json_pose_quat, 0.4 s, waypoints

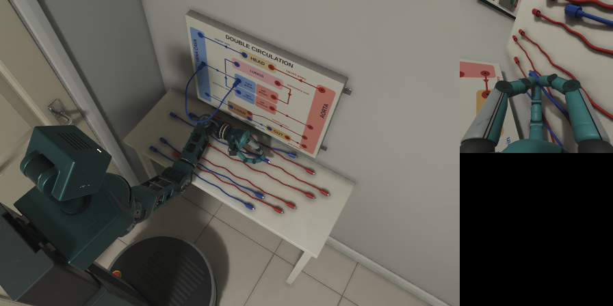R 607 -94 56, 21 -81 -55, -5 55 -83, 5, tips 0 -9 152, 11 7 151, -9 5 151. Base. Camera 30 -455 1262, 37 33 -87, 65 -76 -2
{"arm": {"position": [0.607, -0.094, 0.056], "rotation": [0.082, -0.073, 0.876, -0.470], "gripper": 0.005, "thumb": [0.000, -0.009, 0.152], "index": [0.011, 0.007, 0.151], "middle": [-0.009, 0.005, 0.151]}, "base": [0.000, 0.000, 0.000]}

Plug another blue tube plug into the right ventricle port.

{"arm": {"position": [0.597, -0.081, 0.075], "rotation": [0.304, -0.145, 0.836, -0.432], "gripper": 0.000, "thumb": [0.000, -0.005, 0.150], "index": [0.007, 0.004, 0.149], "middle": [-0.006, 0.004, 0.149]}}
